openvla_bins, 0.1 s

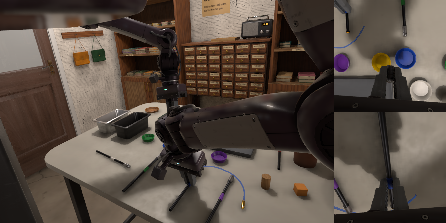R 66 199 592, 26 78 57, -83 -13 54, 8. L 23 24 759, 9 100 4, -71 4 70, 10. Base. Camera 422, -9 -93 -36

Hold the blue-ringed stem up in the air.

128 114 125 134 124 127 1 132 122 126 130 132 122 0 128 128 128
